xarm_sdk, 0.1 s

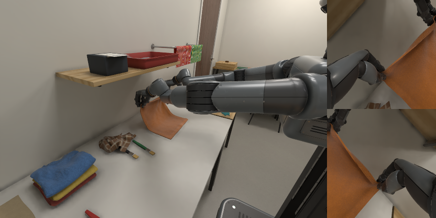R 796 -183 944, 31 -1 -95, 93 24 29, 0, tips 15 38 124, 24 52 125, 6 53 125, -13 48 121. L 800 49 945, 31 0 -95, -92 25 -30, 0, tips 16 -39 124, 24 -52 125, 6 -48 125, -13 -47 121. Base. Camera 263 689 1317, 46 -77 -43, -85 -52 2
right.set_servo_cartesian([795.8, -183.5, 943.8, 162.8, 4.9, 102.9])
right.set_gripper_position(0)
right.move_thumb(14.8, 38.1, 123.6)
right.move_index(23.9, 51.6, 125.3)
right.move_middle(5.6, 52.7, 125.1)
right.move_ring(-12.6, 47.6, 121.1)
left.set_servo_cartesian([799.5, 48.7, 945.3, -162.5, 4.5, -103.7])
left.set_gripper_position(0)
left.move_thumb(16.2, -38.9, 123.6)
left.move_index(23.9, -51.8, 125.4)
left.move_middle(5.6, -48.1, 124.8)
left.move_ring(-12.6, -47.4, 120.5)
base.move(0.0, 0.0, 0.0)

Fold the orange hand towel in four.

right.set_servo_cartesian([802.9, -183.3, 947.0, 161.0, 5.1, 102.8])
right.move_thumb(23.0, 80.0, 99.3)
right.move_index(21.9, 25.1, 111.4)
right.move_middle(5.6, 38.7, 117.3)
right.move_ring(-13.1, 47.5, 121.1)
left.set_servo_cartesian([806.8, 48.4, 949.1, -160.9, 4.7, -103.5])
left.set_gripper_position(2)
left.move_thumb(23.4, -79.9, 99.8)
left.move_index(21.9, -24.0, 110.4)
left.move_middle(5.6, -34.6, 116.7)
left.move_ring(-12.1, -47.3, 120.4)
base.move(0.2, 0.0, 0.0)
